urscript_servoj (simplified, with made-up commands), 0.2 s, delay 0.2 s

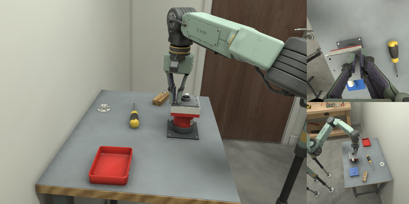R joints -44 112 77 109 65 95 -137, 649 -115 140, 0 1 -100, 93 -37 -1, 8. Torso joints 583. Base. Camera 804 616 473, -10 -90 -43, -99 9 4
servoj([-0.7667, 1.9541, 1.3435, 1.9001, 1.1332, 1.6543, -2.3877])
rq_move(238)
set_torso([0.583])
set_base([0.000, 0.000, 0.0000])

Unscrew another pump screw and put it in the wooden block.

servoj([-0.7705, 1.9855, 1.3659, 1.8919, 1.1174, 1.6236, -2.8067])
rq_move(223)
set_base([0.000, 0.000, 0.0001])
